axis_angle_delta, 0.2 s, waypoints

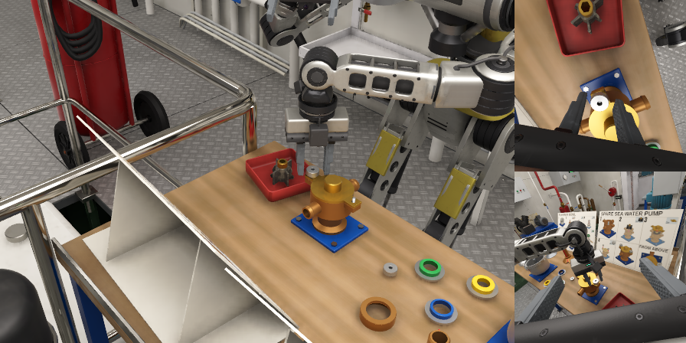R 423 -97 339, 73 61 -29, 64 -77 -1, 110. L 535 75 117, 0 0 -100, -80 60 0, 39. Base. Camera 1190 721 777, -50 -63 -59, -78 63 -1

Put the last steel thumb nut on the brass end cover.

right position: 0.0 0.0 0.0
left position: 0.0 1.4 1.9; rotation: 0.00 0.00 1.00 5.0
base: 0.0 0.0 0.0
